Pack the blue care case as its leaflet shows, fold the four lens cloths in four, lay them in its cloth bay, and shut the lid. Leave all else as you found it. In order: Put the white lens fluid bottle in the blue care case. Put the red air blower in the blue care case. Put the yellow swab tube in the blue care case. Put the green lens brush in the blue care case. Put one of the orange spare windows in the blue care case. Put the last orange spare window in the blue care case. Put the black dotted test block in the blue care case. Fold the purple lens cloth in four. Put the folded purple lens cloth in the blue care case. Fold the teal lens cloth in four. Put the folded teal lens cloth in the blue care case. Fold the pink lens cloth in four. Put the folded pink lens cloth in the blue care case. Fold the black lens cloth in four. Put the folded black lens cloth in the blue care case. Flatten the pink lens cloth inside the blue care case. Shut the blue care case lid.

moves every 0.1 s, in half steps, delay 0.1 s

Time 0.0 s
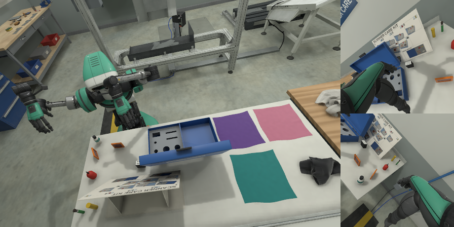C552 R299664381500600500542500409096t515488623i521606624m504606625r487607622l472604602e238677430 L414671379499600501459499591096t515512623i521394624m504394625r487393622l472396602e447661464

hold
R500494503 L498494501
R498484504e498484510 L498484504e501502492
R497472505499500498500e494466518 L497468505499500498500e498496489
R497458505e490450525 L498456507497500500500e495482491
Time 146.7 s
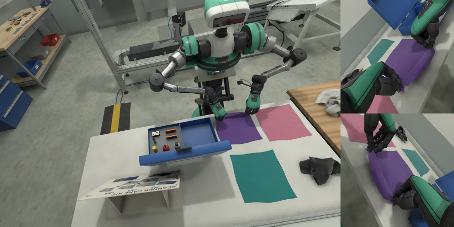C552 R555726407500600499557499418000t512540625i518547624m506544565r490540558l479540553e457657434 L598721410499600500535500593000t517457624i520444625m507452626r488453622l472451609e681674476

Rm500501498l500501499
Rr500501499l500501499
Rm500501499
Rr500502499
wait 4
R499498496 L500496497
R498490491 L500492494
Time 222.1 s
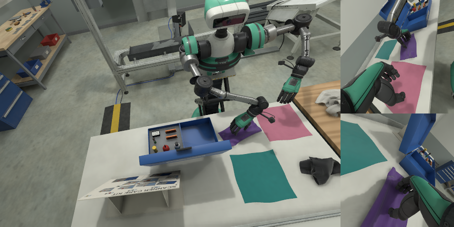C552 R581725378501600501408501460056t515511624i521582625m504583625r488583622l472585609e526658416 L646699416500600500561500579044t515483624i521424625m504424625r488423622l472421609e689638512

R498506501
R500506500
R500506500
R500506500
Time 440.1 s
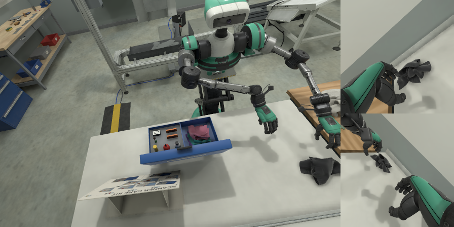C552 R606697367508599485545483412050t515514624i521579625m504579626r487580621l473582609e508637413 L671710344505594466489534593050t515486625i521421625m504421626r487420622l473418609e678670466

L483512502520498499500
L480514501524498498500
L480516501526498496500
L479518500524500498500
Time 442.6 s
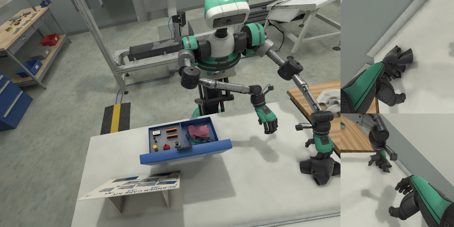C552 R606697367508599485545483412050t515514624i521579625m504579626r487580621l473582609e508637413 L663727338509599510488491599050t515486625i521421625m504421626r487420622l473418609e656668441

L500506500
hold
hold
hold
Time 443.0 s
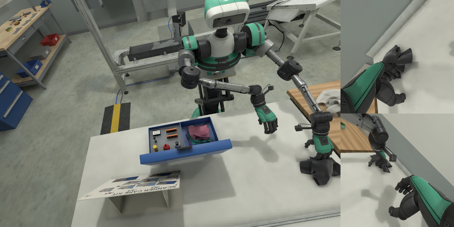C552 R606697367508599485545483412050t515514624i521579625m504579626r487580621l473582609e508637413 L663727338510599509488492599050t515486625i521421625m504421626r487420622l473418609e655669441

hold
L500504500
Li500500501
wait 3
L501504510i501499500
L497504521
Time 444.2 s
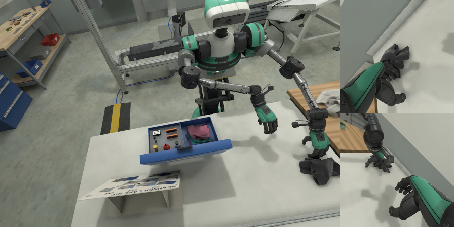C552 R606697367508599485545483412050t515514624i521579625m504579626r487580621l473582609e508637413 L661727345510599509488492599051t515486624i521419626m504421626r487420622l473418609e663671448

L493504538i500502500
L493504538
L493504541
L493504541i500502500
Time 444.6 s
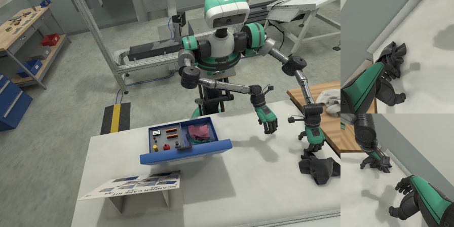C552 R606697367508599485545483412050t515514624i521579625m504579626r487580621l473582609e508637413 L660727353510599509488492599050t515486624i521420626m504421626r487420622l473418609e670671455

L491504539i500502499
L491504539
L491504539i500502500
L491502539i500501500
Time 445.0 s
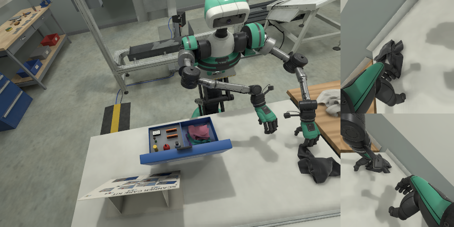C552 R606697367508599485545483412050t515514624i521579625m504579626r487580621l473582609e508637413 L658727360510599509488492599050t515486624i521421625m504421626r487420622l473418609e674672461

L491502539
L491502539
L493502538
L493502538i500500501
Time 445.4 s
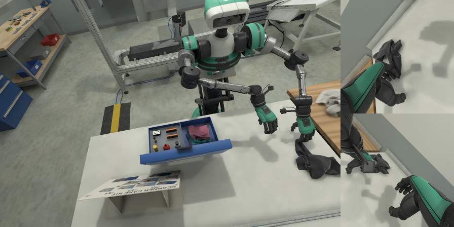C552 R606697367508599485545483412050t515514624i521579625m504579626r487580621l473582609e508637413 L656727368510599509488492599049t515486624i521422625m504421626r487420622l473418609e678671467

L492502533
L494502526i500500501
L496502517
hold
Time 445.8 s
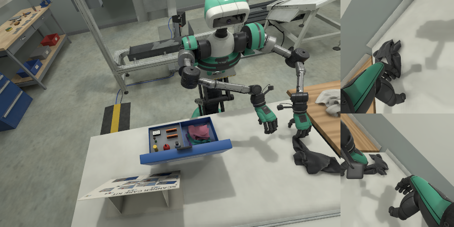C552 R606697367508599485545483412050t515514624i521579625m504579626r487580621l473582609e508637413 L655727373510599509488492599050t515486624i521420626m504421626r487420622l473418609e680670471

L500504503
hold
L500504503i500501499
L496504511
L493504519
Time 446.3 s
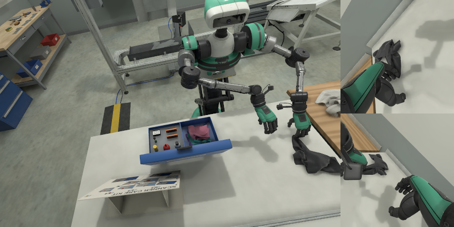C552 R606697367508599485545483412050t515514624i521579625m504579626r487580621l473582609e508637413 L655727374510599510488492599050t515486624i521421625m504421626r487420622l473418609e680670471

L489502528
L487502535
L484502537e513486521
L484502537
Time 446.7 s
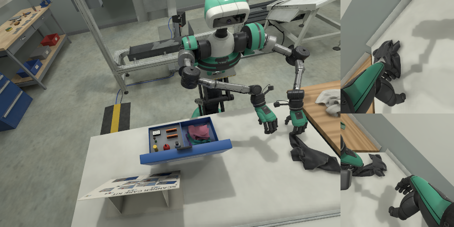C552 R606697367508599485545483412050t515514624i521579625m504579626r487580621l473582609e508637413 L652727380510599510488492599050t515486624i521421625m504421626r487420622l473418609e683669475

L484502537i500500501
L483502536
L484502537
L484502537
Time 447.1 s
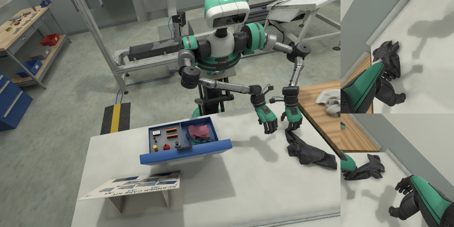C552 R606697367508599485545483412050t515514624i521579625m504579626r487580621l473582609e508637413 L649727387510599509488492599050t515486624i521420626m504421626r487420622l473418609e685666480

L484502537
L484502537
L486502536
L486504536
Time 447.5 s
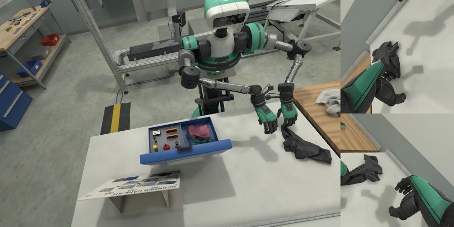C552 R606697367508599485545483412050t515514624i521579625m504579626r487580621l473582609e508637413 L646727394510599509488492599050t515486624i521420626m504421626r487420622l473418609e686665484

L484502537
L484502537i501502499
L484502537501500502500
L483502536
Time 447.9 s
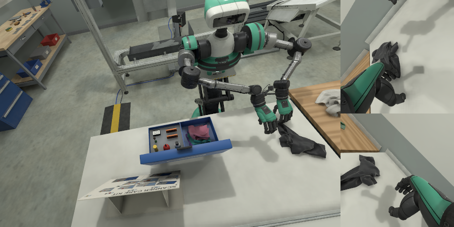C552 R606697367508599485545483412050t515514624i521579625m504579626r487580621l473582609e508637413 L643727402509599510488492599049t515486624i521422625m504421626r487420622l473418609e688663488

L485502534
L485502534
L488500532
L490500525i500500501
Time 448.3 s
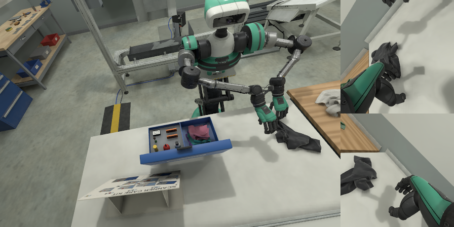C552 R606697367508599485545483412050t515514624i521579625m504579626r487580621l473582609e508637413 L640727408509599510488492599049t515486624i521422625m504421626r487420622l473418609e689661491

L496500514
Li499500501
hold
L500502500
R501500502500498500500
R508508501501496502500
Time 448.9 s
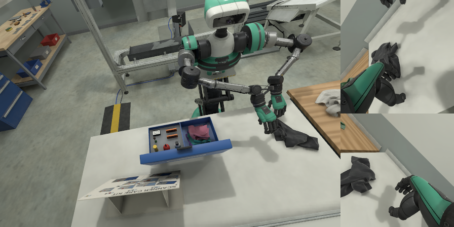C552 R606697367508599485545483412050t515514624i521579625m504579626r487580621l473582609e508637413 L639727410509599510488491599050t515486624i521421626m504421626r487420622l473418609e689660492

R518518500502492506500 Li500500499
R530530498505488509500
R539536496508484512500
R543542498509482513500 Li501500500
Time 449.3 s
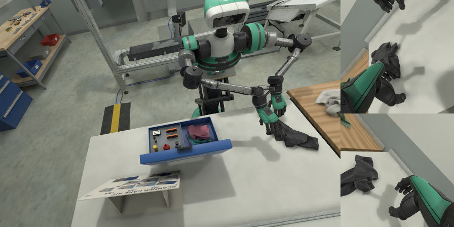C552 R610702367504599488551488415050t515514624i521579625m504579626r487580621l473582609e515640413 L639727410509599510488491599050t515486624i521421625m504421626r487420622l473418609e689660492

R546546498509482513500
R543548498508482512500
R540548500508484512500e556548513
R531548502506488510500e549556514
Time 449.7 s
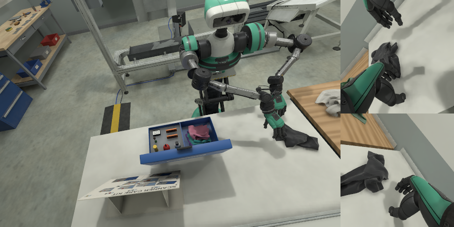C552 R619711367496600494562498422050t515514624i521579625m504579626r487580621l473582609e527647415 L639727410509599510488491599050t515486624i521421625m504421626r487420622l473418609e689660492

R525548505505490509500e540556516
R518542506504492507500e531546515 Li500499501
R512536505502496506500e527538513
R510526502501498504500e522526513
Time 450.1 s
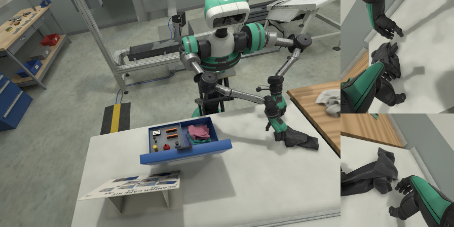C552 R623720368489599498567506426050t515514624i521579625m504579626r487580621l473582609e534657419 L639727410509599510488491599050t515486624i521421625m504421626r487420622l473418609e689660492

R507518502500498503500
R504508502 Li500499500
hold
R499500498500500500500
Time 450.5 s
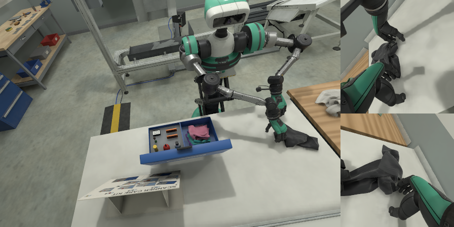C552 R625723369488599498568507427050t515514624i521579625m504579626r487580621l473582609e536659420 L639727410509599510488491599050t515486624i521421626m504421626r487420622l473418609e689660492

hold
Li500498500
R503500500
R504502499498500501500
R504506499
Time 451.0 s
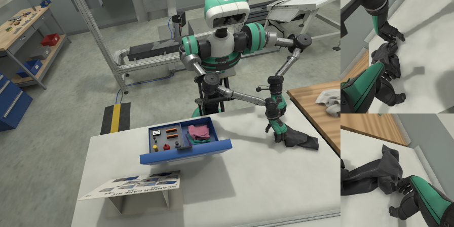C552 R625724368488599498568507427050t515514624i521579625m504579626r487580621l473582609e537659420 L639727410509599510488491599050t515486624i521421626m504421626r487420622l473418609e689660492

R504510499498500501500e508516506
R503512500498500501500e507520508
R502510499e505514506
R500508500 Li500498500
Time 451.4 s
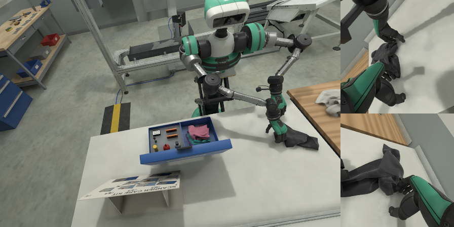C552 R625726368487599497568507427050t515514624i521579625m504579626r487580621l473582609e538661421 L639727410509599510488491599050t515486624i521421625m504421626r487420622l473418609e689660492

hold
L500502500
R499502498 Li501499500
hold
hold
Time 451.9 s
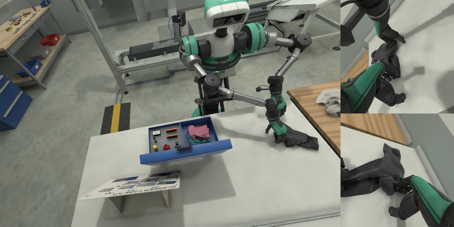C552 R625726368487599497568507427050t515514624i521579625m504579626r487580621l473582609e538662422 L639727410509599510488491599050t515486624i521420625m504421626r487420622l473418609e689660492

R490502501
R479502503501502502500
R467504502i501500501
R464504502501502502500
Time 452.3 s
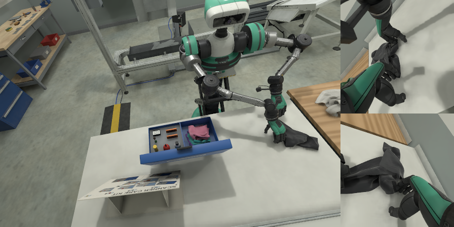C552 R622726369487599497568507427050t515514624i521580625m504579626r487580621l473582609e534662420 L639727410509599510488491599050t515486624i521420625m504421626r487420622l473418609e689660492

R462504501501504502500 Li500499500
R460506503501504502500 Li499500500
R460506503501504502500 Li499500500
R461506504 Li500501500
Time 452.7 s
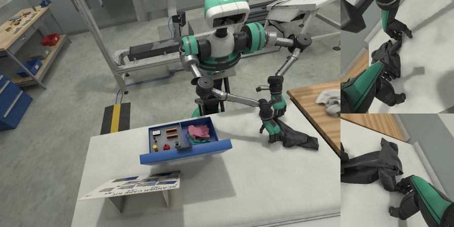C552 R615726369487599497566506425050t515514624i522580626m504579626r487580621l473582609e525661417 L639727410509599510488491599050t515486624i521420625m504421626r487420622l473418609e689660492

R461506504501504502500 Li501500500
R461506504i499499499
R461506507503504503500
R462506509i499499499
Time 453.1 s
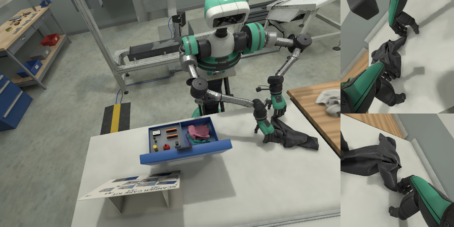C552 R608726370487599497564506424050t515514624i521580625m504579626r487580621l473582609e518661415 L639727410509599510488491599050t515486624i521420625m504421626r487420622l473418609e689660492

R464506510501504502500i500499500
R465506512501504502500
R465504514 Li500500501
R465506514501504502500
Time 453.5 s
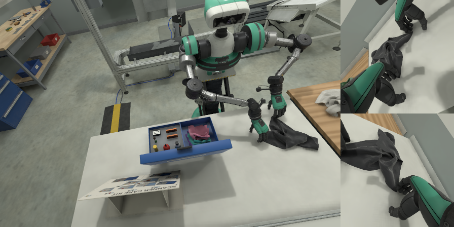C552 R601726372487599497563506422050t515514624i521580625m504579626r487580621l473582609e510660414 L639727410509599510488491599050t515486624i521420625m504421626r487420622l473418609e689660492

R466506516
R467506520503504503500i500498501
R469506522
R470506523503504503500
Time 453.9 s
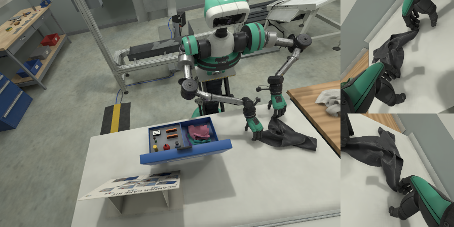C552 R595726376486599497561506421050t515514624i521580626m504579626r487580621l473582609e504660414 L639727410509599510488492599050t515486624i521421626m504421626r487420622l473418609e689660492

R468508525
R468508525
R468508525503504500500 Li500500499
R468508525i501498500
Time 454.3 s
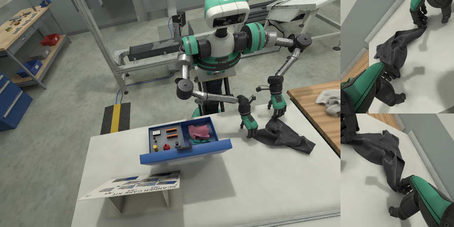C552 R589726380487599497560506420050t515514624i521580626m504579626r487580621l473582609e497660415 L639727410509599510488491599050t515486624i521421626m504421626r487420622l473418609e689660492

R470508523503504503500
R470508523
R474508522503502503500
R480508517
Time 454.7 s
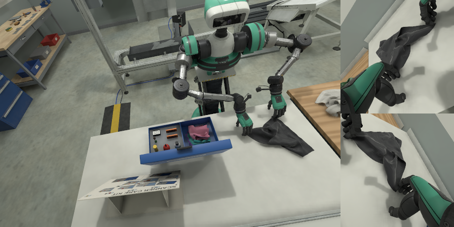C552 R584726385487599497558506419050t515514624i521580626m504579626r487580621l473582609e492659416 L639727410509599510488491599050t515486624i521421625m504421626r487420622l473418609e689660491

R488508510i500497499
R493508504503502503500 Li500501501
hold
Ri500499500
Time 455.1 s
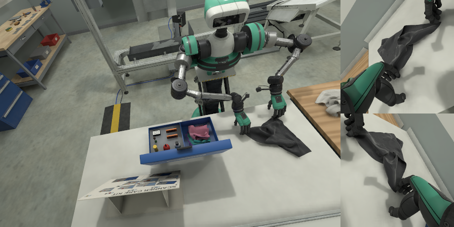C552 R583726386486599498557506418049t515514624i521577625m504579626r487580621l473582609e491660416 L639727410509599510488491599050t515486624i521421626m504421626r487420622l473418609e689660491

R497506503i500500501
R494506508 L500502506503500500500
R488506513i500501501 L498502510506500500500
R484508519504502502500 L499502514507500499500
R484508522 L497502515507502499500i501500500
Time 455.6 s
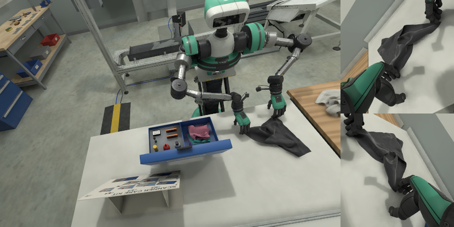C552 R581726387486599498557506418050t515514624i521580626m504579626r487580621l473582609e489659417 L639727411509599511488490599050t515486624i521421626m504421626r487420622l473418609e689660492

R484508522504502502500 L497502515508502501500
R484508522503502503500i500498500 L499502517508502501500
R484508522503504503500i500497500 L499502517508502501500
R484508522 L499502517508502501500
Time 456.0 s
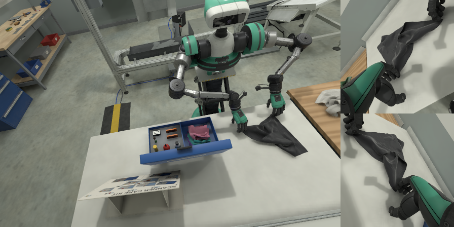C552 R579726391486599499556506417050t515514624i521580626m504579626r487580621l473582609e487659417 L638726415509598515489486598050t515486624i522420626m504421626r487420622l473418609e689659493

R484508522 L499502517508502501500
R481506521503502503500 L499502517508502501500
R483506523 L497502515508502501500i499501500
R484506522504502502500 L497502515i499501499
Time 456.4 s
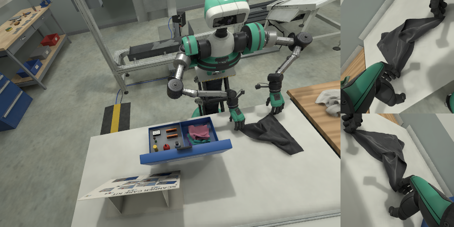C552 R576726395486599499555507416050t515515624i521580626m504579626r487580621l473582609e484659418 L638726418509598520491481598050t515486624i522420626m504421626r487420622l473418609e689658493

R486506520504502502500 L497502515508500501500
R484506522503502503500i500497499 L499500517508502501500
R484508522503502503500 L499500514508502501500
R484506522 L499500514506502500500
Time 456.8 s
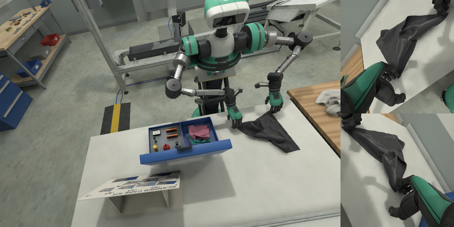C552 R573726399486599499554507416049t515515624i521578625m504579626r487580621l473582609e481660419 L637726421508597524492477597049t515486624i521422625m504421626r487420622l473418609e690657494

R484506522503504500500i501500500 L497500515506502500500i501499501
R484504522i501500501 L497500515507502499500
R484504519503502503500i501500501 L499500514508500501500
R489506515i500500501 L499502511
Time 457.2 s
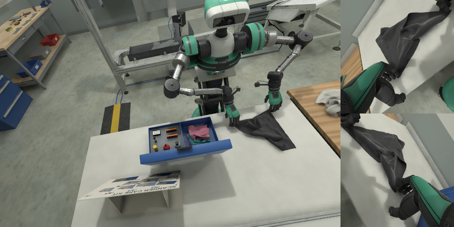C552 R570726403486599500552507415049t515515624i521578625m504579626r487580621l473582609e479660420 L637725424509596528493473596050t515486624i521421625m504421626r487420622l473418609e690656495

R492506509 L500502506
L500502503503502500500
hold
Li500499501
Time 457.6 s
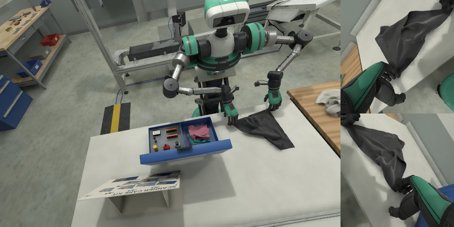C552 R569726404486599500552508415050t515515624i521580626m504579626r487580621l473582609e478660420 L637725425508595530493471595050t515486624i521421625m504421626r487420622l473418609e690656495

R497506503t500503500i500496500m500497500r500497500l500497500
R497494503t500504500i500497500m500498500r500494500l500494500 Li500498500
R498478501501502502500t501512499i500494499m500496499r500494500l500494500
R509462495500504500500t501519496i500490498m500494498r500495500l500495500
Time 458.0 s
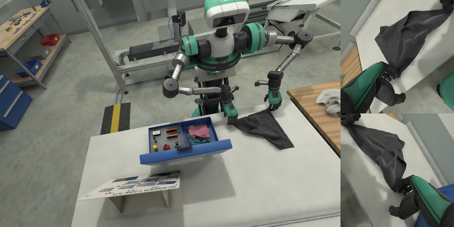C552 R569724404485599501551509415042t515520624i521576625m504577625r487575621l472576609e478659420 L637725425508595530493471595049t515486624i521422625m504421626r487420622l473418609e690656495

R518454490502506499500t500498500i500501500m500499500r500502500l500503500
R539464477499512496500i500504501m500502501l500504500
R555476463496522493500i500505501m500503501 Li500498500
R568486457496526493500 Li500498500
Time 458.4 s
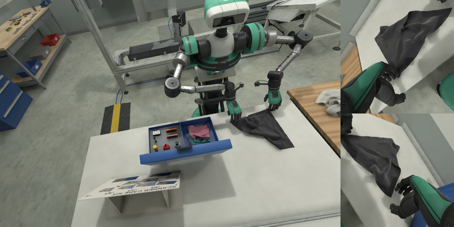C552 R576717400488599501544507410042t515519624i521576625m504576625r487576621l472579609e485657417 L637725426508595530493471595050t515486624i521421625m504421626r487420622l473418609e690656495

R570488456493528492500
R570490456493528492500
R570490456495526491500e577514492
R570488456495526491500
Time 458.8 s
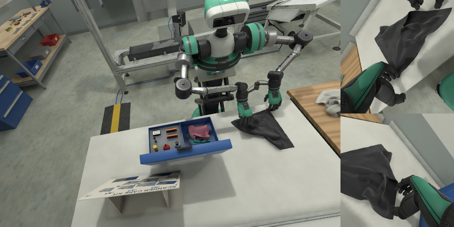C552 R590715391493600500526502403043t515518624i521576625m504576625r487577621l472579609e501659414 L637725425508595530493471595050t515486624i521421625m504421626r487420622l473418609e690656495

R568490457493526492500
R567492458492528491500 Li500497501
R565498462493528492500
R562508473495528494500
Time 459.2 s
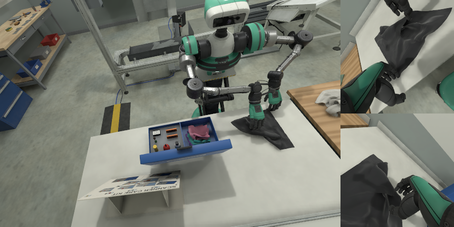C552 R604713383498600498506498400043t515518624i521576625m504576625r487577621l472579609e518660415 L637725425508595530493471595050t515486624i521421626m504421626r487420622l473418609e690656495

R558516482495528497500
R550524491496528498500 Li500497500
R544528496497526500500
R538526499497524500500
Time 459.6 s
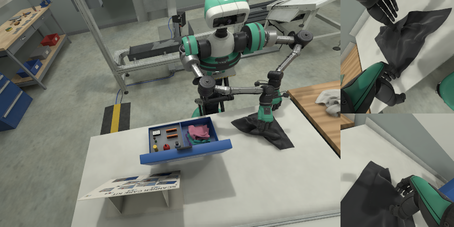C552 R615718380499600496487496401043t515518624i521576625m504576625r487577621l472579609e534662420 L637725425508595530494471595050t515486624i521421626m504421626r487420622l473418609e690656495

R534522500497520500500
R528518499497516500500
R523516499500514500500
R516510500500510500500 Li500496500
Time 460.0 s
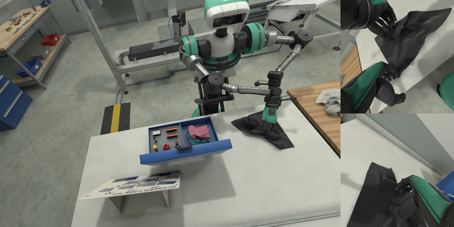C552 R621722380498600496474495404043t515518624i521576625m504576625r487577621l472579609e546663426 L637725425508595530494471595050t515486624i521421626m504421626r487420622l473418609e690656495

R511506501500508500500
R506504500
hold
hold
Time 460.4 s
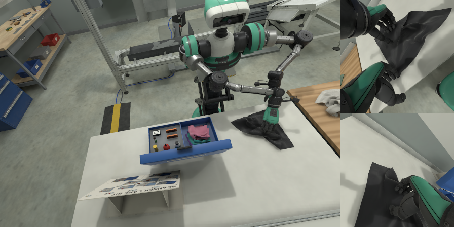C552 R623723380498600496471495404043t515518624i521576625m504576625r487577621l472579609e549663428 L637725426508595530494471595050t515486624i521421625m504421626r487420622l473418609e690656495

Li501497500
hold
R502500499498498501500
R502502499498496504500
R502502499500496506500
R502502499501498507500
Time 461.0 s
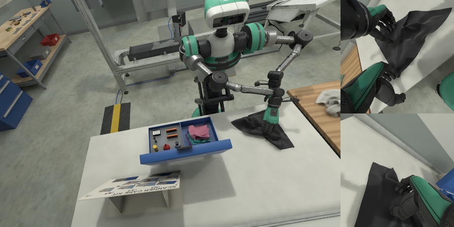C552 R623723380496600495473494404043t515518624i521576625m504576625r487577621l472579609e550663429 L637725425508595530493471595050t515486624i521421625m504421626r487420622l473418609e690656495

R502502499501498504500e508512509
R500502500500498503500e501520507
Re498516504
Li500496501
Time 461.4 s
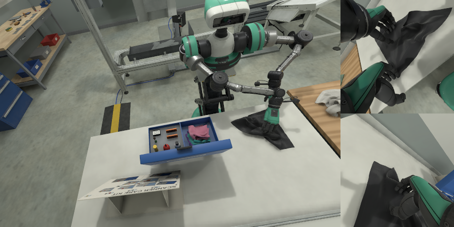C552 R623724380494600495474494404043t515518624i521576625m504576625r487577621l472579609e551666430 L637725425508595530493471595050t515486624i521421625m504421626r487420622l473418609e690656495

R500500500501498502500
R500500500
hold
Li500496500
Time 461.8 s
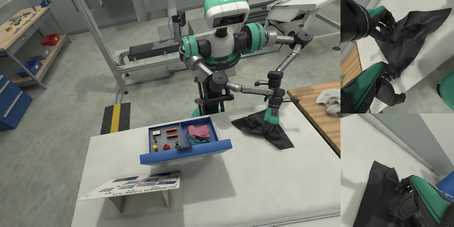C552 R623724380493600496475494403043t515518624i521576625m504576625r487577621l472579609e551666430 L637725425508595530493471595050t515486624i521421626m504421626r487420622l473418609e690656495

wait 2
R502500499497498500500
hold
R502502499497496497500
R500502497497496497500e491494489
